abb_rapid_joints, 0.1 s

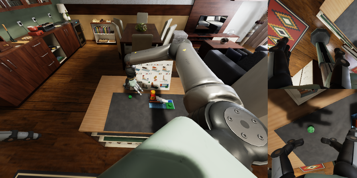R joints 98 41 -120 85 -65 9 -83, 580 -307 114, 0 1 -100, -80 -60 -1, 44, tips 0 -32 129, 23 100 131, 0 30 131, -23 101 130. L joints -10 134 41 137 -66 46 -102, 351 251 417, 0 -1 -100, 0 -100 1, 126, tips 0 76 145, 23 -74 147, 0 -74 147, -23 -74 147. Torso joints 816. Base. Head -33 48. Camera 122 -42 721, 56 -36 -74, -54 -84 0
T_ROB_R: MoveAbsJ [98.2,41.2,-120.3,84.6,-64.9,8.7,-83.1], vmax, fine, tool0;
T_ROB_R: g_MoveTo 43.8;
T_ROB_R: Set_thumb [0.0,-31.7,128.9];
T_ROB_R: Set_index [23.0,100.5,131.1];
T_ROB_R: Set_middle [0.0,29.8,130.9];
T_ROB_R: Set_ring [-23.0,101.4,130.3];
T_ROB_L: MoveAbsJ [-9.8,134.5,40.9,136.9,-66.3,45.6,-102.3], vmax, fine, tool0;
T_ROB_L: g_MoveTo 126.1;
T_ROB_L: Set_thumb [0.0,75.7,144.9];
T_ROB_L: Set_index [23.0,-74.1,146.5];
T_ROB_L: Set_middle [0.0,-74.1,146.5];
T_ROB_L: Set_ring [-23.0,-74.1,146.5];
Set_torso [816.0];
Set_base [0.0,0.0,0.0];
Set_head [-32.7,47.8];

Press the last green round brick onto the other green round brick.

T_ROB_R: MoveAbsJ [92.8,38.7,-120.6,80.7,-60.6,7.1,-85.1], vmax, fine, tool0;
T_ROB_R: g_MoveTo 44.1;
T_ROB_R: Set_thumb [0.0,-31.8,128.9];
T_ROB_R: Set_index [23.0,103.7,127.9];
T_ROB_R: Set_middle [0.0,30.1,131.0];
T_ROB_R: Set_ring [-23.0,102.6,129.0];
T_ROB_L: MoveAbsJ [-9.8,134.4,40.9,137.0,-66.2,45.5,-102.2], vmax, fine, tool0;
Set_torso [817.0];
Set_base [0.1,0.0,0.0];
Set_head [-32.6,47.8];
